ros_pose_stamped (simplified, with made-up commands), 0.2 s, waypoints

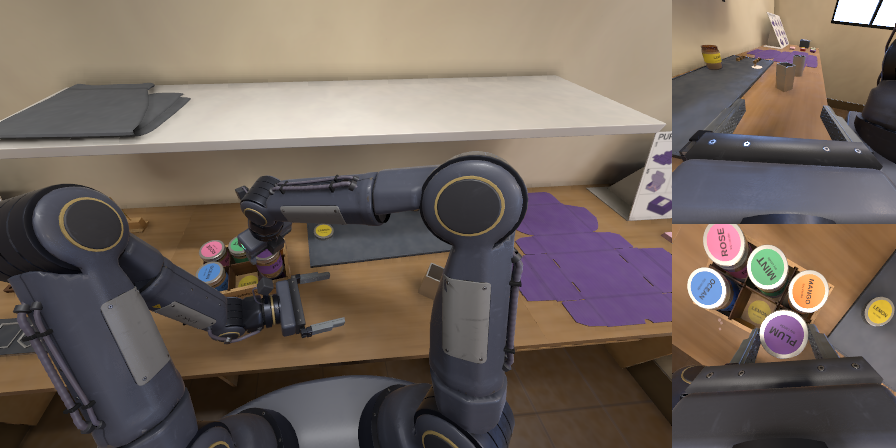R 447 116 143, 27 22 -94, 64 -77 0, 67. L 317 -35 104, 15 -98 -14, -99 -15 0, 110. Base. Head -8 46. Camera 52 -10 635, 68 -9 -73, -13 -99 0
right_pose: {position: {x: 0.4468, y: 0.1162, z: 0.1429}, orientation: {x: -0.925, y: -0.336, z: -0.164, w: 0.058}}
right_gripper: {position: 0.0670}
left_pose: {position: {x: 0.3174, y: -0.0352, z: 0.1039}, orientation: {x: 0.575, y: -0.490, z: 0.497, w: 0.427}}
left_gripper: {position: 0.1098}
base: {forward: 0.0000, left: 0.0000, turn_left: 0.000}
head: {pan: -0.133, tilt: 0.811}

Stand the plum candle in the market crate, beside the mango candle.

right_pose: {position: {x: 0.4467, y: 0.1158, z: 0.1111}, orientation: {x: -0.926, y: -0.336, z: -0.165, w: 0.058}}
right_gripper: {position: 0.0574}
left_pose: {position: {x: 0.3172, y: -0.0352, z: 0.1040}, orientation: {x: 0.575, y: -0.490, z: 0.497, w: 0.427}}
base: {forward: -0.0002, left: -0.0001, turn_left: 0.000}
head: {pan: -0.131, tilt: 0.811}
